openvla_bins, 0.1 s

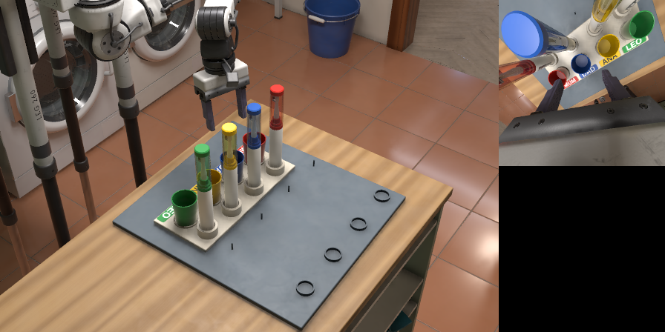R -50 -105 1568, 10 83 55, -83 37 -41, 71. Base. Camera 1151, -1 -75 -66

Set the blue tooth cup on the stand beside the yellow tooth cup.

123 114 120 128 128 128 164 128 128 128
